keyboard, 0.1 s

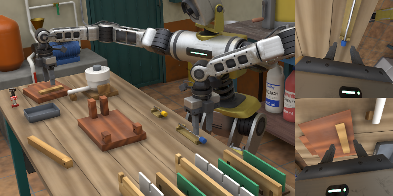R -484 653 1895, 0 100 0, 59 0 -81, 58. L 146 671 1353, 0 100 0, 88 0 47, 42. Base. Camera 1572, -2 37 93, 100 6 0

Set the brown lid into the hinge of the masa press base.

R> f9 L> f10
